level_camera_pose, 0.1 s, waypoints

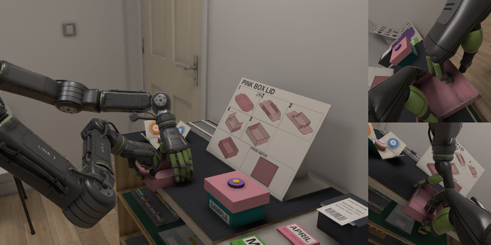R -115 519 1046, 22 97 11, 87 -25 43, 20, tips 15 29 124, 24 64 125, 6 63 125, -10 40 66, -21 39 59. L -43 530 1084, 0 100 -1, -44 1 90, 96, tips 14 18 120, 21 -109 123, 4 -106 125, -13 -106 121, -28 -105 102. Base. Camera 1362, 0 32 95, 100 0 0
R471630512522597511587475543020t500500500i500500500m500500500r500500500l500500500 L489632521500600499456501590096t500500500i500500500m500500500r500500500l500500500 B500500500

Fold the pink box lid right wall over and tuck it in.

R471633512491600496589510545017t500502500m500499500 L489633521500600499456501590096t501486504i500510503m500503501r500501500
